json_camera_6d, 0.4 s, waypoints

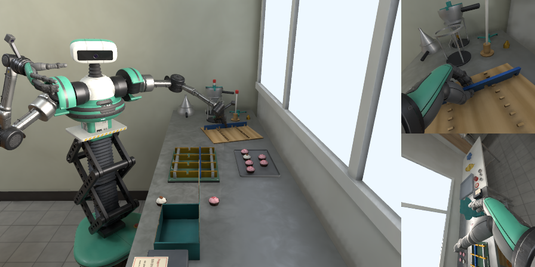R -501 -211 1056, 100 1 8, 6 69 -72, 96, tips 15 -12 123, 21 106 124, 4 106 125, -13 107 122, -28 104 102. L 165 -57 1981, 38 76 52, 27 45 -85, 3, tips 15 -38 124, 24 -57 125, 6 -56 125, -10 -40 62, -21 -40 56. Base. Camera 660, 0 -94 -35
{"right": {"position": [-0.501, -0.211, 1.056], "rotation": [0.062, -0.725, -0.686, 0.056, 0.688, -0.723], "gripper": 0.096, "thumb": [0.015, -0.012, 0.123], "index": [0.021, 0.106, 0.124], "middle": [0.004, 0.106, 0.125], "ring": [-0.013, 0.107, 0.122], "little": [-0.028, 0.104, 0.102]}, "left": {"position": [0.165, -0.057, 1.981], "rotation": [0.886, -0.463, 0.032, 0.266, 0.449, -0.853], "gripper": 0.003, "thumb": [0.015, -0.038, 0.124], "index": [0.024, -0.057, 0.125], "middle": [0.006, -0.056, 0.125], "ring": [-0.010, -0.040, 0.062], "little": [-0.021, -0.040, 0.056]}, "base": [0.000, 0.000, 0.000]}

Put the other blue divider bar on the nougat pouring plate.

{"right": {"position": [-0.502, -0.211, 1.056], "rotation": [0.062, -0.725, -0.686, 0.056, 0.688, -0.723], "gripper": 0.096, "thumb": [0.015, -0.012, 0.123], "index": [0.021, 0.106, 0.124], "middle": [0.004, 0.106, 0.125], "ring": [-0.013, 0.107, 0.122], "little": [-0.028, 0.104, 0.102]}, "left": {"position": [0.164, -0.059, 1.980], "rotation": [0.885, -0.464, 0.032, 0.266, 0.450, -0.853], "gripper": 0.000, "thumb": [0.016, -0.052, 0.119], "index": [0.022, -0.050, 0.123], "middle": [0.006, -0.049, 0.122], "ring": [-0.010, -0.041, 0.057], "little": [-0.021, -0.041, 0.053]}, "base": [0.000, 0.000, 0.000]}
